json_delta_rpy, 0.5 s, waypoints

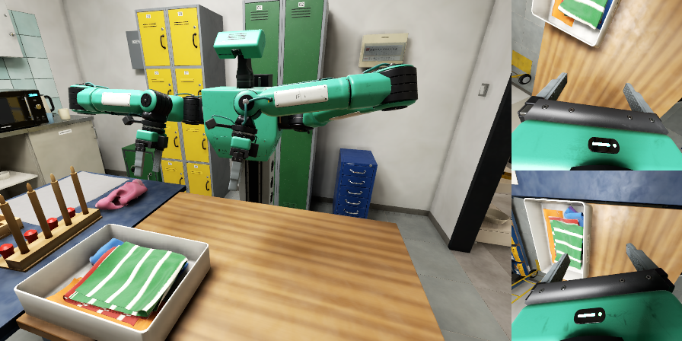R 497 -180 232, 31 -9 -95, -93 -25 -28, 110. L 519 120 237, 31 -10 -95, -93 -26 -28, 110. Base. Camera 1081 338 516, -89 -25 -38, -27 96 0

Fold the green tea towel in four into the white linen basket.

{"done": true}
